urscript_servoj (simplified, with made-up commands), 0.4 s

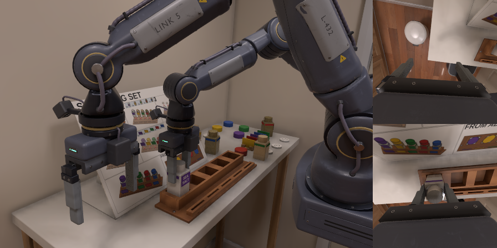R joints -45 78 12 53 -26 68 66, 426 252 85, 0 0 -100, -5 -100 0, 46. L joints 8 28 -42 88 4 57 -46, 398 516 157, 0 0 -100, 0 -100 0, 110. Torso joints 579. Base. Camera 59 808 427, 51 -81 -29, -84 -54 3
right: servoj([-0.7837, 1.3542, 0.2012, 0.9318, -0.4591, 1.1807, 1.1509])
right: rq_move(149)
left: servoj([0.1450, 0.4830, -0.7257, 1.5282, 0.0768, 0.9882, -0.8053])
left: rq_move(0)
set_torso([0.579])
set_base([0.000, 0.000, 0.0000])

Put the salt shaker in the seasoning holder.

right: servoj([-0.7811, 1.3684, 0.1969, 0.9355, -0.4612, 1.1615, 1.1524])
right: rq_move(173)
set_base([0.000, 0.000, -0.0001])
